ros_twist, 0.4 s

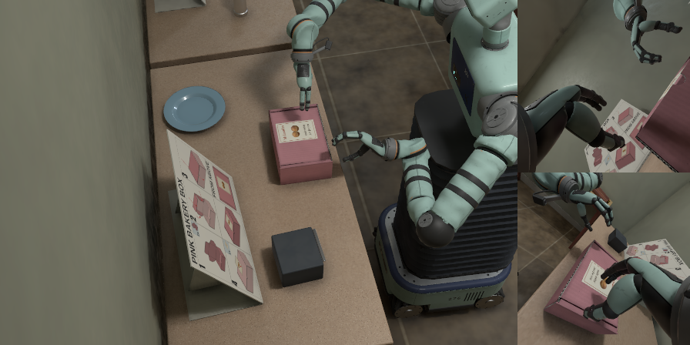R 519 -98 135, 1 3 -100, 17 99 3, 57, tips 13 5 105, 18 74 105, 3 74 105. L 450 105 128, 92 4 -40, -40 20 -90, 60, tips 13 -3 104, 18 -75 105, 3 -76 106. Base. Camera 715 1206 1496, -2 -61 -79, -99 10 -6

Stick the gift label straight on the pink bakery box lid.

right_twist: {linear: {x: 0.000, y: -0.129, z: 0.066}, angular: {x: -0.02, y: -0.01, z: -0.05}}
right_gripper: {position: 0.060}
right_thumb: {thumb_x: 0.000, thumb_y: 0.000, thumb_z: 0.000}
right_index: {index_x: 0.000, index_y: 0.000, index_z: 0.000}
right_middle: {middle_x: 0.000, middle_y: 0.000, middle_z: 0.000}
left_twist: {linear: {x: 0.000, y: -0.001, z: 0.000}, angular: {x: 0.00, y: 0.00, z: 0.00}}
left_gripper: {position: 0.060}
left_thumb: {thumb_x: 0.000, thumb_y: 0.000, thumb_z: 0.000}
left_index: {index_x: 0.000, index_y: 0.000, index_z: 0.000}
left_middle: {middle_x: 0.000, middle_y: 0.000, middle_z: 0.000}
cmd_vel: {linear: {x: 0.000, y: 0.000}, angular: {z: 0.000}}
